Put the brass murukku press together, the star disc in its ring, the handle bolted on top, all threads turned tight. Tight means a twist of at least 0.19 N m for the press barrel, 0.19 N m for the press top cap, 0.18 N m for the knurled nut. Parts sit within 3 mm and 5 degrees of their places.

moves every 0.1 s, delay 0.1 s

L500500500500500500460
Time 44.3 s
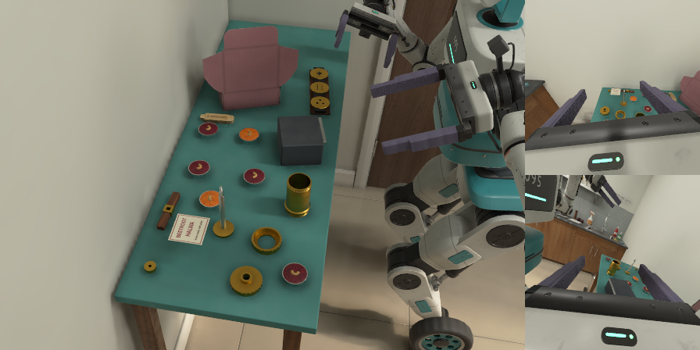C546 R568695552473508404407473524128e636746619 L552651434406534502499491600128e629688390

R495493499502503499500 L496509495502503499460
R486483497504507497500 L491524487504509496460
R474478500506510495500 L487537485506514496500
R464478509507513494500 L485545491507516498467
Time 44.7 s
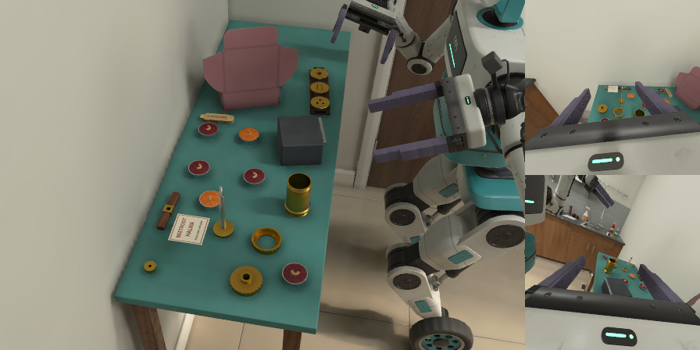C546 R562689552465514407408475531128e627741624 L549660430409538515511486598088e634701393

R458481519507514493500 L485547503506517501500
R456486524506515492500e468471517 L486546514505517503500
R456491527506515492500e474473513 L488543525505517503500
R457495529506515492500e479474512 L489539534505517503500
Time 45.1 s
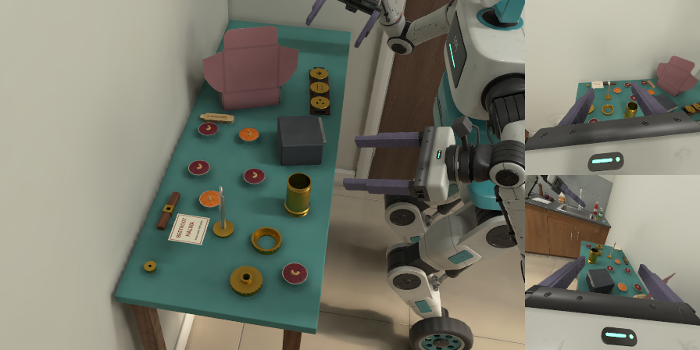C546 R545683560451527417413481546128e616731631 L543678433414533538533479592082e641716401

R459498532506515492500e482475512 L490534542504516502500
R460501533506515492500e484477510 L491530546504516501500
R461503534505516492500e487478508 L493525549504516501500
R462504534504516492500e488479506 L495521551504515501500
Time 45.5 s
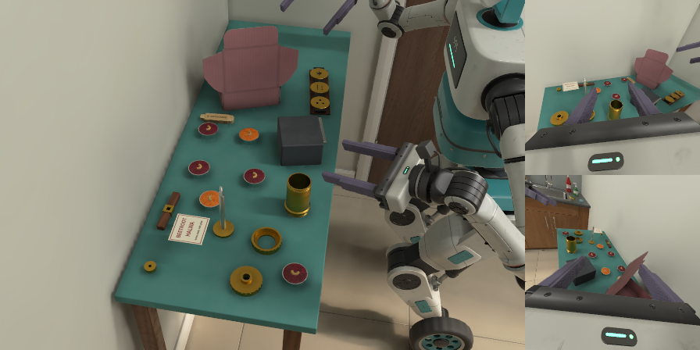C546 R527683574438541433423487563128e607720636 L539692452425527561555474579074e643726407

R464507535504515491500e488481504 L497517553504515500500
R465509535504515491500e488482502 L498514554503515499500
R467511536504516491500e490483501 L500512554502515498500
R469513537503516491500e491485500 L503510555502516497500
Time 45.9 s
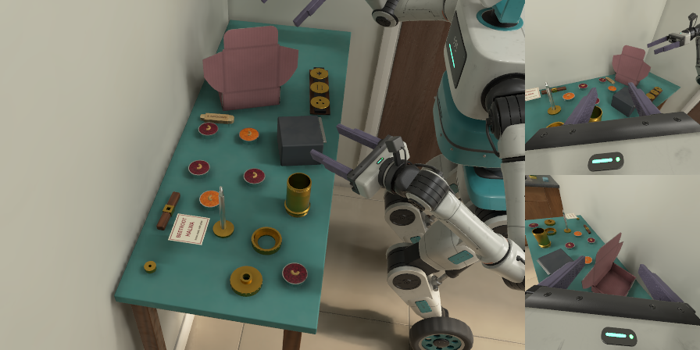C546 R510687592431555453440493580128e601709638 L538700479444524579573469561074e636727408

R471516537502515491500 L505508555502516497500
R473519536502515491500 L506507555501515497500
R477522536502516491500 L508505554500514496500
R483526536502516491500 L510504553499514496500
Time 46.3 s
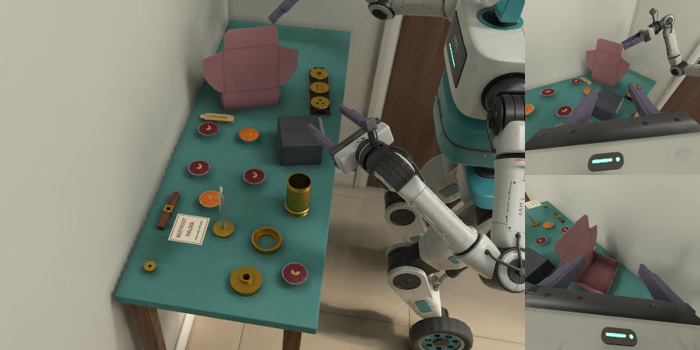C546 R500694606431565468457498590128e598705638 L541703500462524590582465544074e625724406

R491527530501512494500 L511504553498514496500
R498524522501506497500 L513503553497514496500
R502517512 L515503552496514496500e452505529
R502507505 L516503551495513495500e453505534
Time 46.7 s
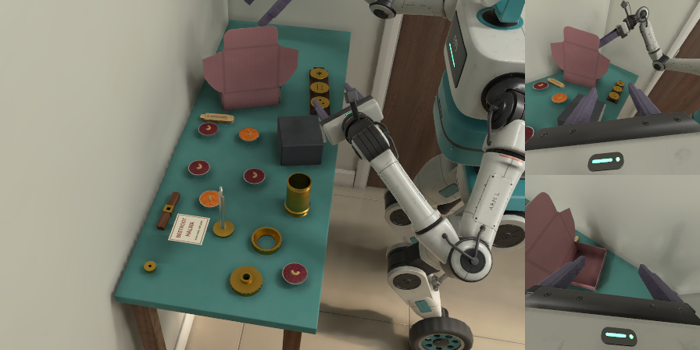C546 R497705618433571479470500596128e600705639 L547705527487529595588460525074e600724415

L517503550493512495500e454500537
L518504549491511496500e456495539
R500500499 L519506549490510497500e459492542
L520507548489509497500e461490545
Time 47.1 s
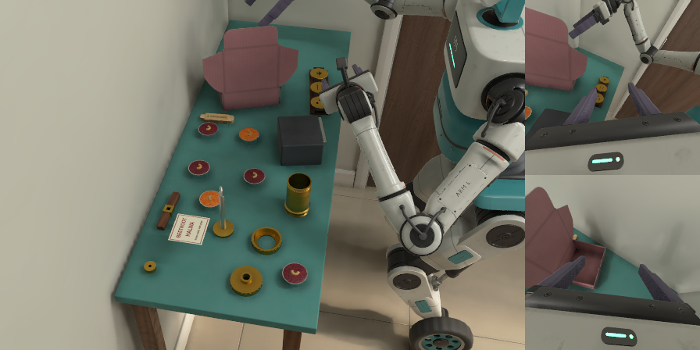C546 R497705618432571479470499595128e600705639 L556707549506540592589457513074e582723433

L519510547487507498500e464486547
L518512546486505499500e468482549
L517516545485503501500e474481551
L515520544484501503500
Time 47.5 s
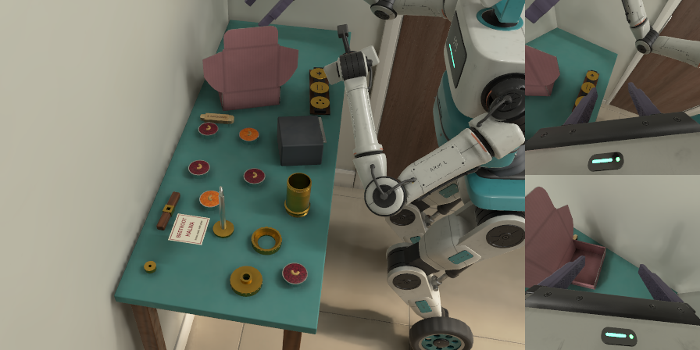C546 R497705618432571479470499595128e600706639 L565712569514558580590459514074e568716455

L510524543484499505500
L503527540484496507500
L494529536485494509500
L485530532487492511500
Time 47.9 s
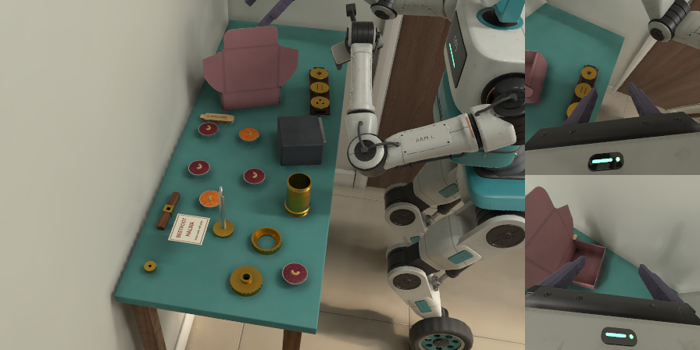C546 R497705618432571479470499595128e600706639 L567724587505576564593473526074e563707477

L475530530491491513500
L467530528493491515500
L466528524496493513500
L471525520499495510500
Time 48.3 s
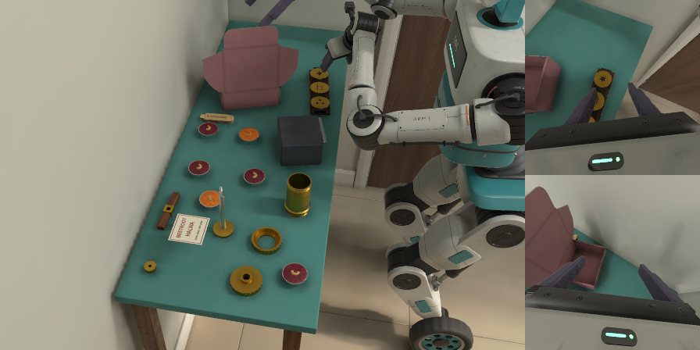C546 R497705618432571479470499595128e600706639 L557736599484582555593493537074e564703489

L480518513500497506500
L491508505
hold
hold
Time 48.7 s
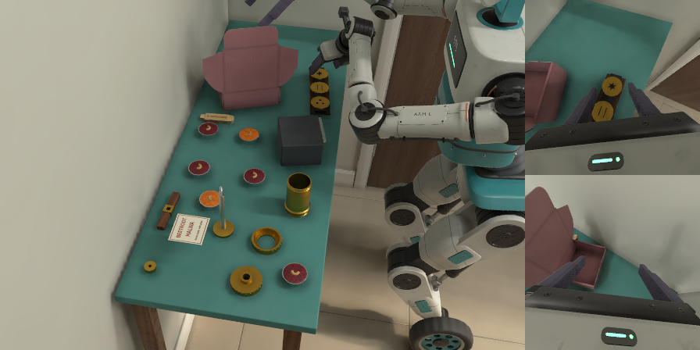C546 R497705618432571479470499595128e600706639 L551742603476581553592500540074e566703494

L499500500
hold
hold
L499501501
L497507504
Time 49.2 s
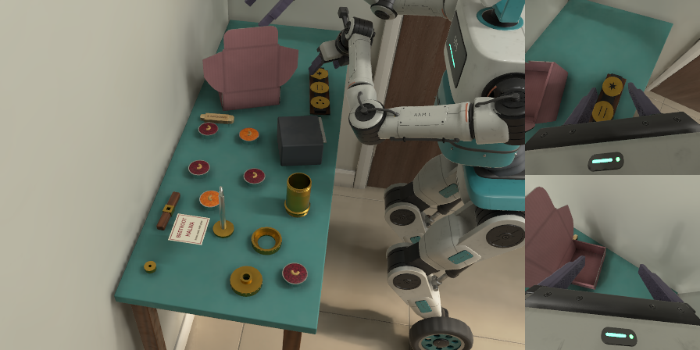C546 R497705618432571479470499595128e600706639 L550742604476581554591500541074e566703494

L496513508
L496514509
L496512509
R500500500 L496511507
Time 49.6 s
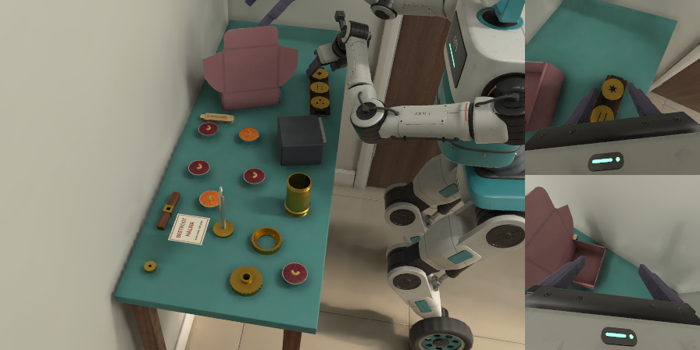C546 R497705618432571479470499595128e600706639 L549747607476581553591500540074e567704496

L497509505
L498505503
hold
hold
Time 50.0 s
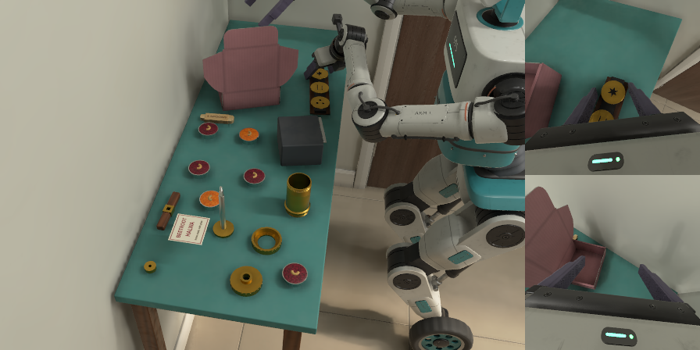C546 R497705618432571479470499595128e600706639 L548750609476581554591500540074e569705498

L500500500500500500460
L500500500500500500460
L500500500500500500460
L500499500500500500460
L500500500500500500490
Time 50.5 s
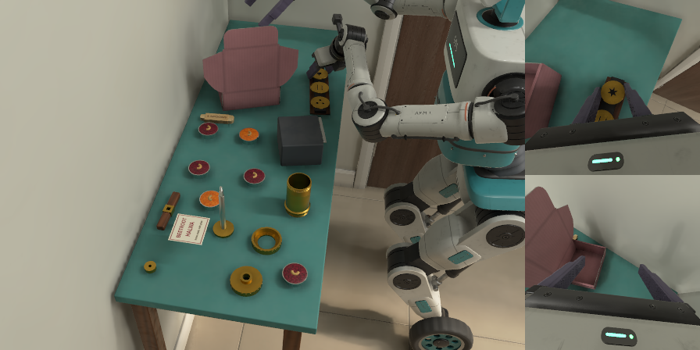C546 R497705618432571479470499595128e600706639 L548750609476581554591500540055e569705498

L500500500500500500490
L500500500500500500490
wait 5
L500483499500499500500
L500466496500497500500
L499457487500495500500
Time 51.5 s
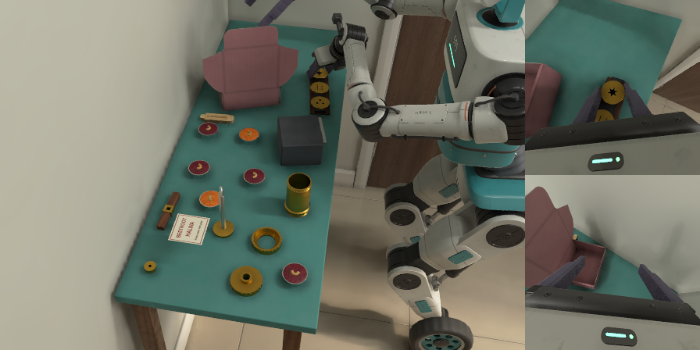C546 R497705618432571479470499595128e600706639 L548745608476581554591500542055e567702498

L498456477500493500500
L497460465500492500500
L496467457500491500500e489494473
L495474452500491500500
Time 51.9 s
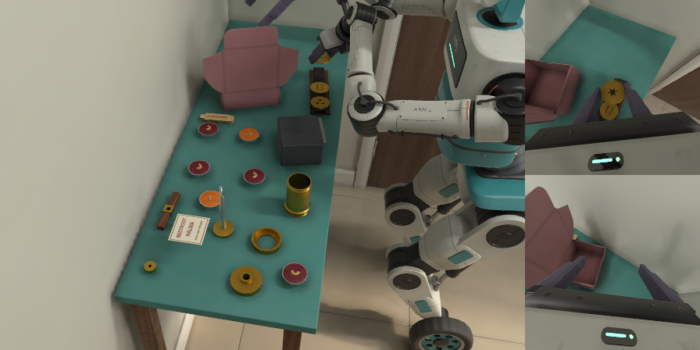C546 R497705618432571479470500595128e600706639 L547727597470581551586500551055e562697489

L494479449499492500500
L493483447499492500500
L492487446499492499500
L491490446499491499500
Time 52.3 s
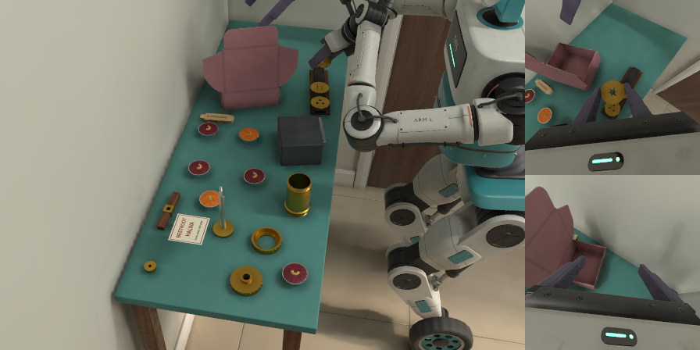C546 R497705618432571479470500595128e600706639 L544719577464580547580500560055e559696478

L491492445499491499500
L490493445500492500500
L489495445500492500500
L489497444499491499500
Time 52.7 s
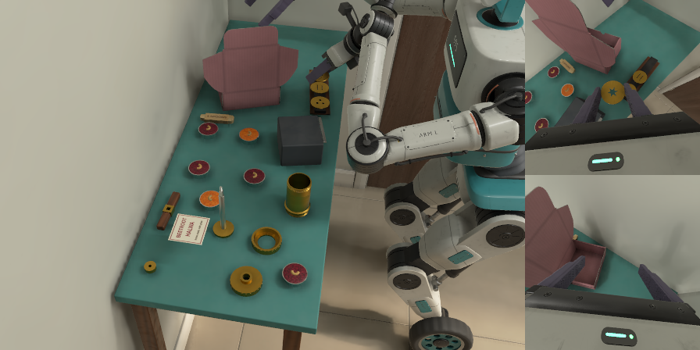C546 R497705618432571479470500595128e600706639 L539714551458580542571500571055e560696454

L489498445499491499500e511504459
L487499445499492500500
L486500445499492500500
L486501445500491500500
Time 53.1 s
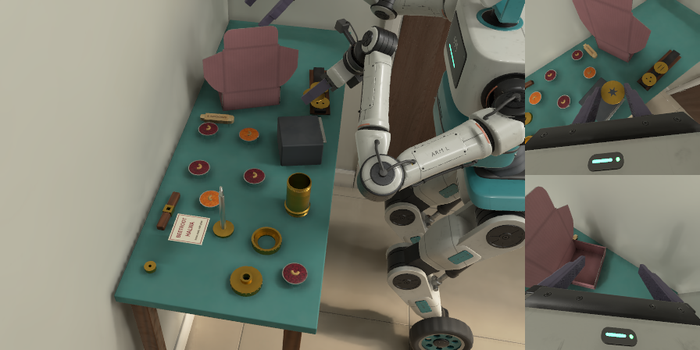C546 R497705618432571479470500595128e600706639 L533713527453581536561500579055e566697435

L486502446500491500500
L486503446499492499500
L484504446499492499500
L484506447500492500500
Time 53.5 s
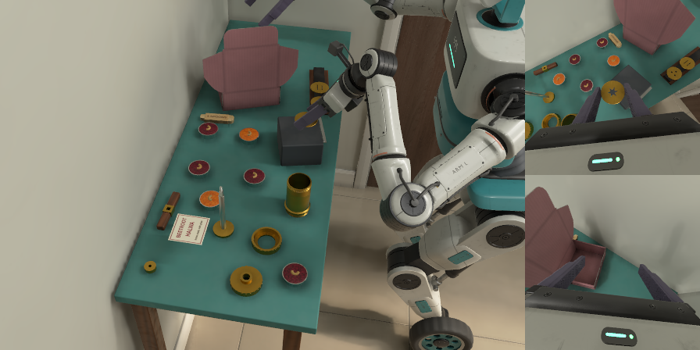C546 R497705618432571479470500595128e600706639 L527714503450581530551500586055e577697417

L483507447500491500500
L483509448499491500500
L482510448499491501500
L482513449500492501500
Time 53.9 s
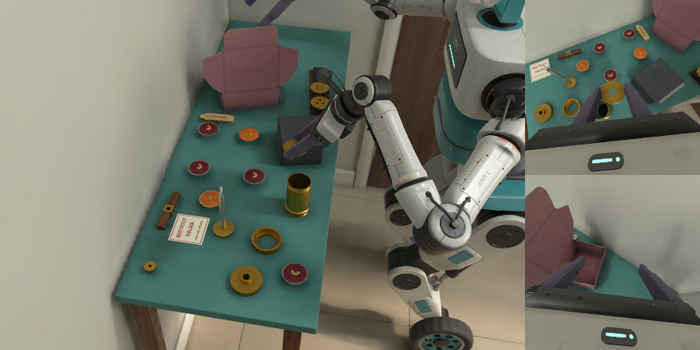C546 R497705618432571479470500595128e600706639 L519717480446581523539500592055e591695404

L482516450500492500500
L481519452500491500500
L481524454499491500500
L483531459499492500500
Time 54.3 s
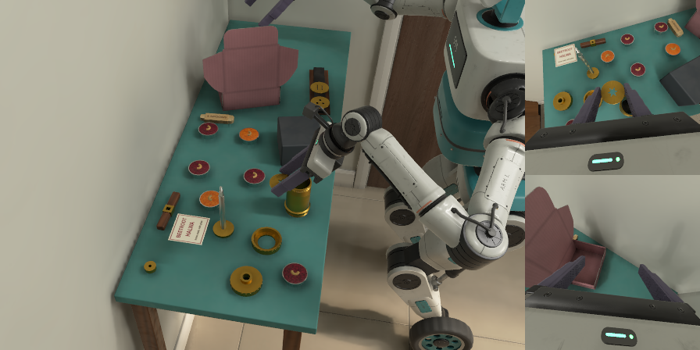C546 R497705618432571479470500595128e600706639 L512724461444581517529500596055e600692399

L485537465500492500500
L490539476500494501500
L494537486499496501500
L498523495
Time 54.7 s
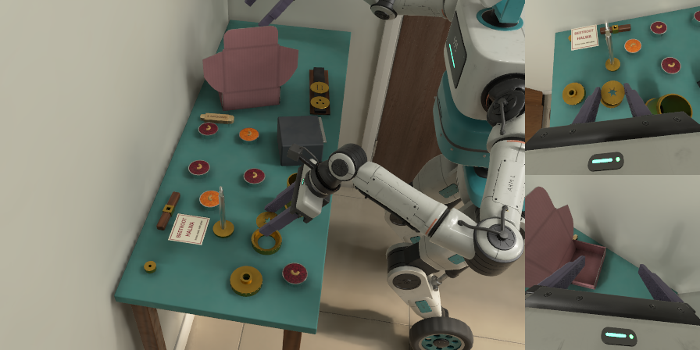C546 R497705618432571479470499595128e600706639 L505741445442581510518500598055e606693396

hold
L500500501
hold
hold
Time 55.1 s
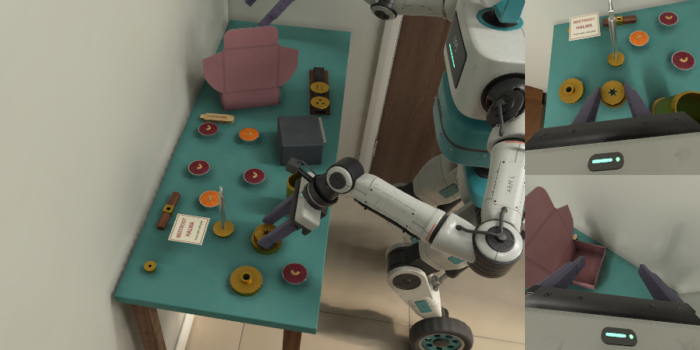C546 R497705618432571479470499595128e600706639 L504745445442581509517501599055e606694396

hold
L500499500501500500500
hold
hold
hold
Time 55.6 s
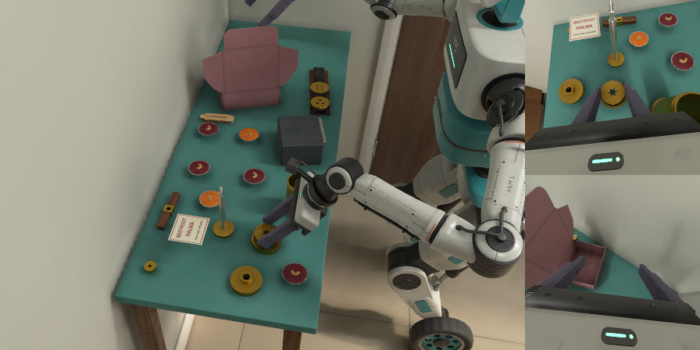C546 R497705618432571479470499595128e600706639 L504745445442581510517500599055e606694396

L501507500
L501512500500500500511
L501509500
L500503500
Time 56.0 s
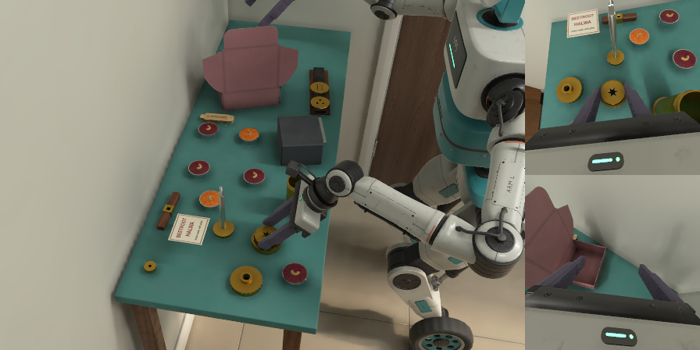C546 R497705618432571479470499595128e600706639 L505748445442581510517500599055e606695396

hold
hold
hold
hold
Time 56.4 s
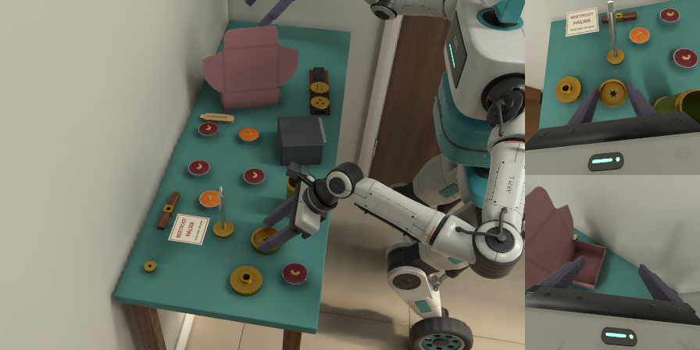C546 R497705618432571479470499595128e600706639 L505748445442581510517500599066e606695396

hold
R500486490499499503500
R500471479498497506460
R502462469498495508460e491497492
R503461462498495509460
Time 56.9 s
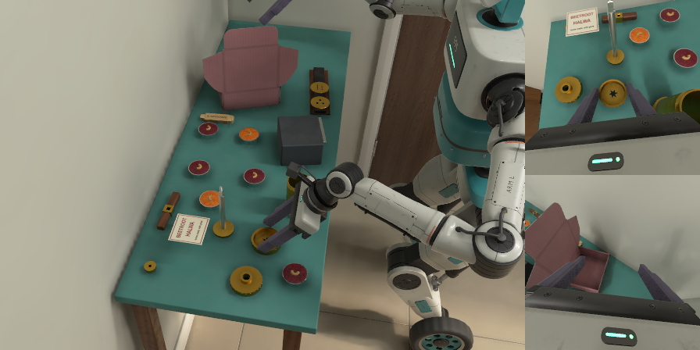C546 R497695610428565475466499594128e598705638 L505748445442581510517500599066e606695396

R505465456498495509500
R506469453498494509500
R507473451498494509500
R508477450498494508473
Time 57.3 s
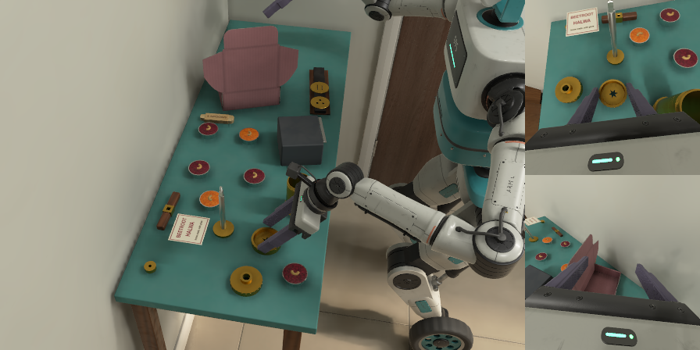C546 R500681590422554468459496591092e593704633 L505748445442581510517500599066e606694396

R509482448499494507500e487503481
R510486447500494506500
R511489446500495505500
R512493446500495505500
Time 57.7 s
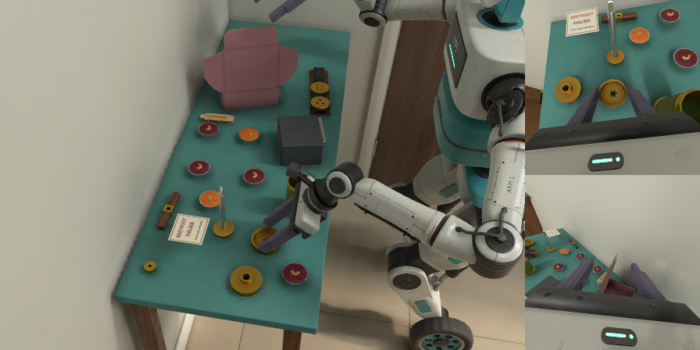C546 R504674567420546461453492588086e587704625 L505748445442581510517500599066e606695396

R513499446500494504500
R513502446501494502500
R513506446502494501500e488501471
R514509447502494500500
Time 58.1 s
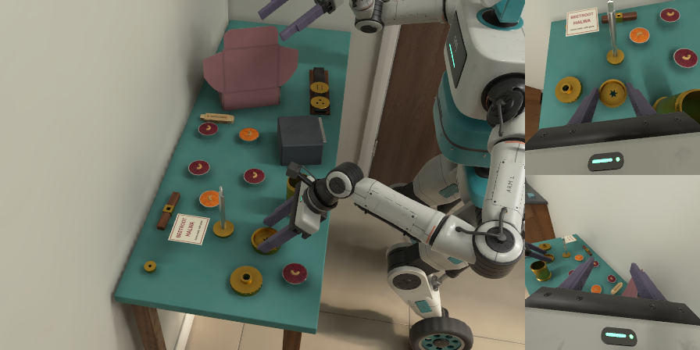C546 R509675543422544456446489583086e582705614 L505748445442581510517500599066e606695396

R515514448501495499500
R515516449502495498500
R514520450503494497500
R514523452503494496500
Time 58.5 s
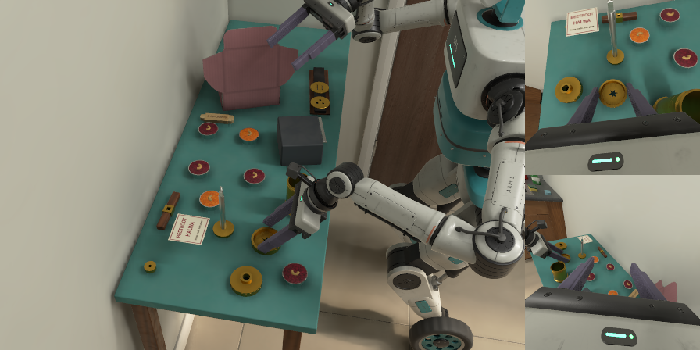C546 R515682521427548451439487578086e578705602 L505748445442581510517500599066e606695396

R515527454503495495500
R515530455503495494500e499506470
R515533456503494493500
R515535458503494492500
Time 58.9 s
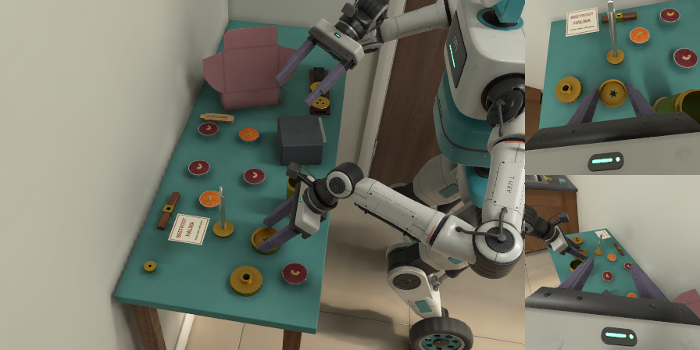C546 R522695500436556448432490573086e578707590 L505748445442581510517500599066e606695396

R514537461503494491500
R514540463503494491500
R513543466503495491500e502501486
R512543470503495491500e502501488
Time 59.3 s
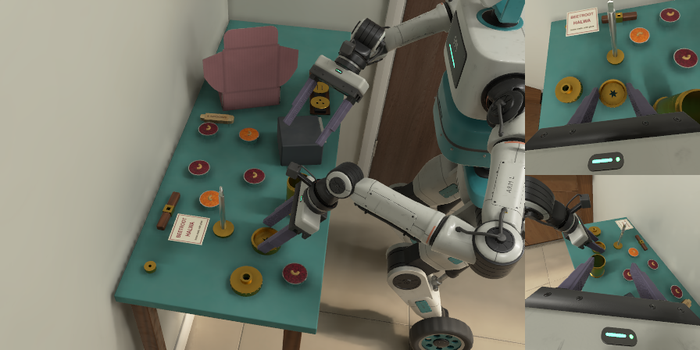C546 R527712484448567446425496567086e579709581 L505748445442581510517500599066e606695396

R507538476502496494500e502502491
R504531482501498496500e500499498
R501517491e498496502
R500505498e499499502
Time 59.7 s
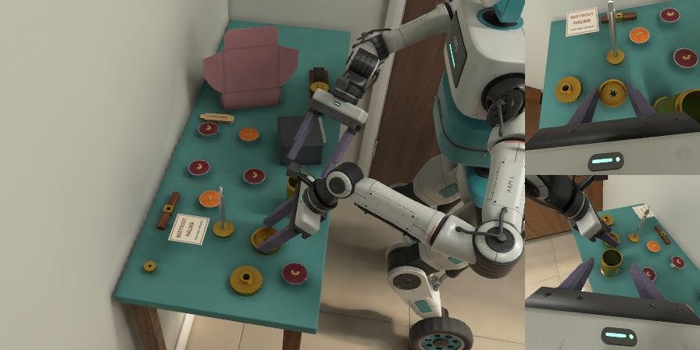C546 R529725476455571446423500564086e579709578 L505748445442581510517500599066e607694396

hold
R500500500
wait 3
R495507494
R491514488
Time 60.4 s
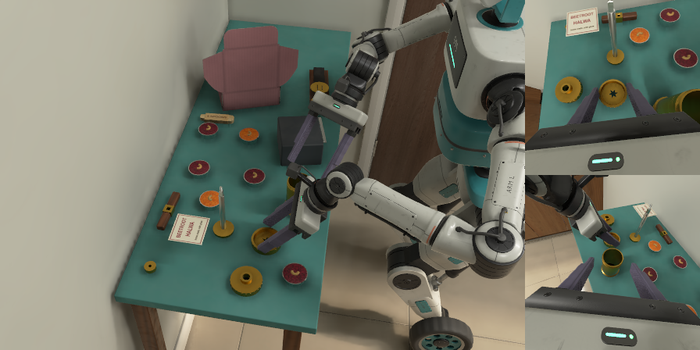C546 R529726476455571446423500564086e579709578 L505748445442581510517500599066e607695396

R490516487e500497493
R491515489e497492497
R492512491e498494497
R494508493
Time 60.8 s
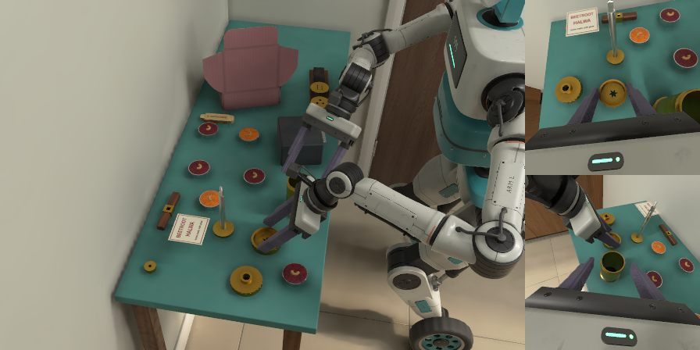C546 R525732471455571446423500564086e578707575 L505748445442581510517500599066e607695396

R497505496
hold
hold
R500500500500500500460
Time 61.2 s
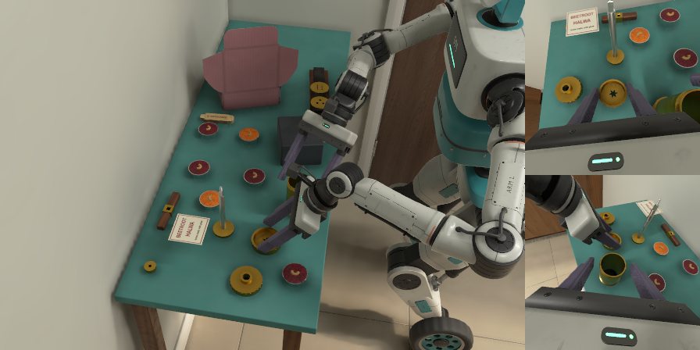C546 R524734469455571446423500564086e578707574 L505748445442581510517500599066e607695396

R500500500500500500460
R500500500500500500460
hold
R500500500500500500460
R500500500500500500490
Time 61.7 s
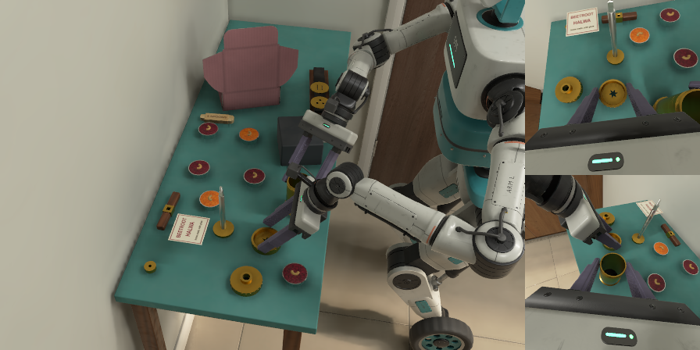C546 R524734469455571446423500564057e578707574 L505748445442581510517500599066e607695396

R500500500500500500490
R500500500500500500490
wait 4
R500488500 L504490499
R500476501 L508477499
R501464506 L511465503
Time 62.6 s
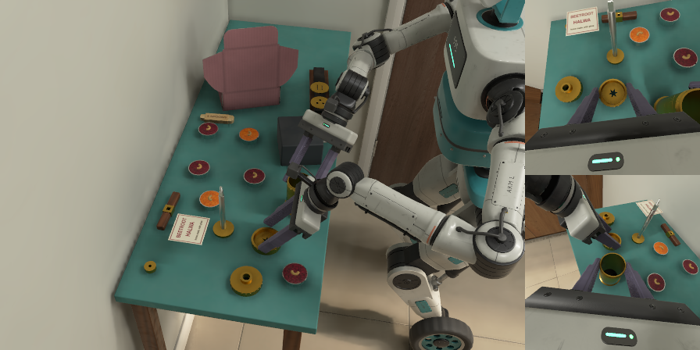C546 R524733469455571446423500564057e578706574 L505747444442581510516500599066e607694396

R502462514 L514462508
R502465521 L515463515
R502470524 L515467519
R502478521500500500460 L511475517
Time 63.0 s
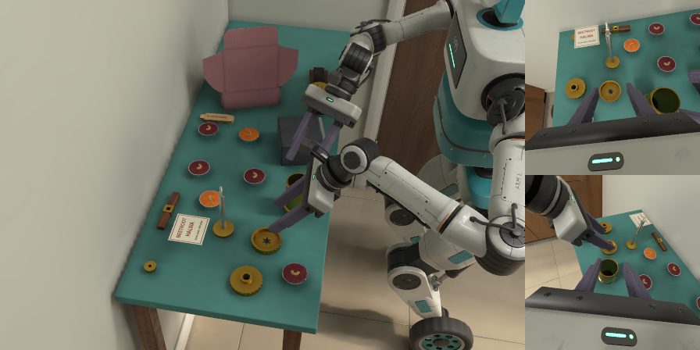C546 R525715476455571446423500564047e575698579 L512729449442581510517500599066e607689395

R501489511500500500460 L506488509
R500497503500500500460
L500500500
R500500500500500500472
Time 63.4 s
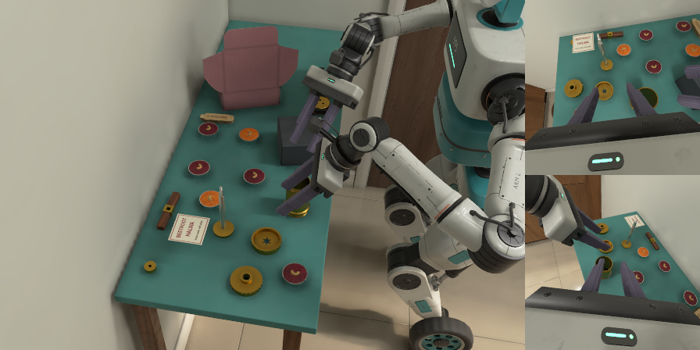C546 R525711480455571446423500564017e574697582 L515725452442581510516500599066e606689395

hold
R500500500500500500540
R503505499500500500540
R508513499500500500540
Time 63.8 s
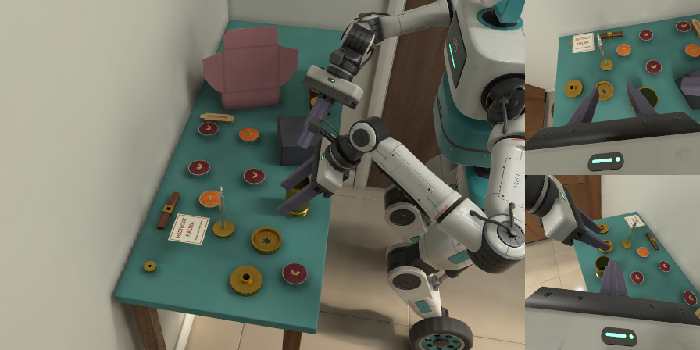C546 R526711480455571446423500564000e574698582 L514724452442581510517500599066e606689395

R511522497500500500540
R511528495500500500540
R507527493500499500540
R500520492500499500531
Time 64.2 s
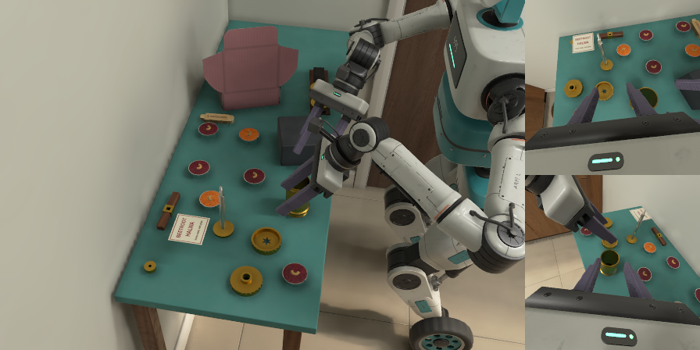C546 R530721479455571446423500564065e576702582 L514724452442581510517500599066e606689395

R498512494
R499505497
R500501499
hold
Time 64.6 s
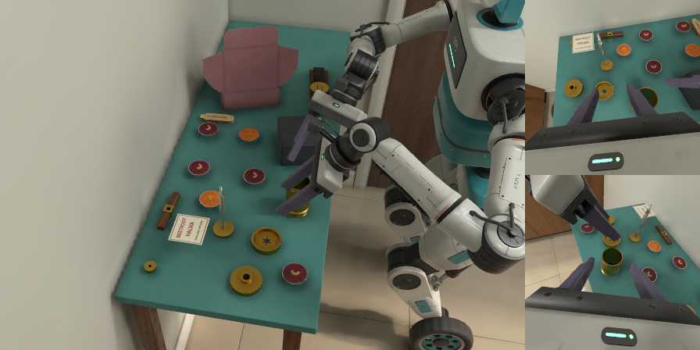C546 R529725476455571445423500563085e577705581 L514725452442581510517500599066e606689395

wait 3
R495507493
R491513487
R490516486
R490515488
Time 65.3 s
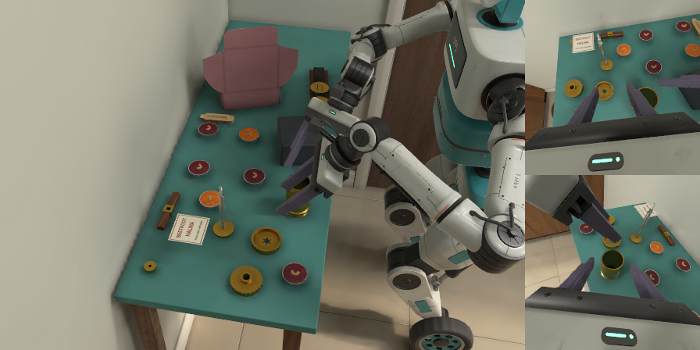C546 R526730472455571445422500563085e577706577 L514725452442581510516500599066e606689395

R492513491
R494509493
R497505496
hold
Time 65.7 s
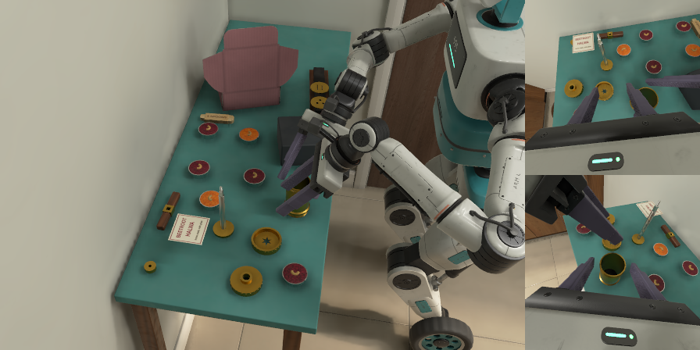C546 R523734469455571445423500563085e578706574 L514725452442581510517500599066e606689395

hold
R500499500500500500460
R500500500500500500460
R500500500500500500460
R500500500
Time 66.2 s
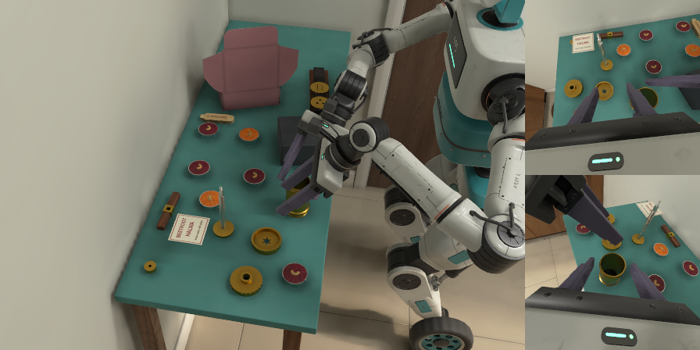C546 R523734469455571445423500563071e578706574 L514725452442581510517500599066e606689395

R500500500500500500460
R500500500500500500490
R500500500500500500490
R500500500500500500490
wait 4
R500488500
R500475501
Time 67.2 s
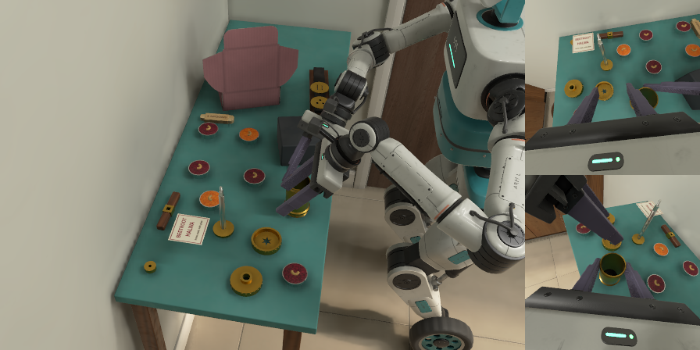C546 R524734469455571445423500563057e578706574 L514725452442581510517500599066e606689395

R501464506
R502461513
R502463521
R502468524
